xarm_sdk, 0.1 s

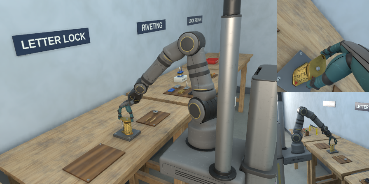R 468 5 97, 0 0 -100, 100 -4 0, 67, tips 12 0 105, 20 81 107, 6 78 105. Base. Camera -214 835 595, 55 -77 -32, -83 -56 -7
arm.set_servo_cartesian([467.7, 5.3, 97.3, 179.9, -0.1, 87.9])
arm.set_gripper_position(702)
arm.move_thumb(12.5, 0.2, 105.0)
arm.move_index(20.1, 81.2, 106.7)
arm.move_middle(5.8, 77.5, 105.2)
base.move(0.0, 0.0, 0.0)

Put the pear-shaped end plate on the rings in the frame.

arm.set_servo_cartesian([467.3, 5.7, 87.8, 179.9, -0.1, 88.0])
arm.set_gripper_position(548)
arm.move_thumb(13.0, 5.6, 105.5)
arm.move_index(19.5, 79.7, 107.2)
arm.move_middle(5.8, 74.5, 105.2)
base.move(0.1, -0.1, 0.0)
